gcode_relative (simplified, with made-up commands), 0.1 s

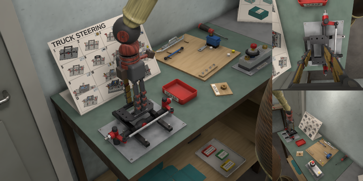R 467 392 978, 0 0 -100, -100 -8 0, 51. Base. Camera -200 773 1621, 68 -40 -61, -55 -83 -7

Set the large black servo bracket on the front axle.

G91 G1 X0.1 Y0.2 Z-2.1 A0.0 B0.0 C0.0 S41.7
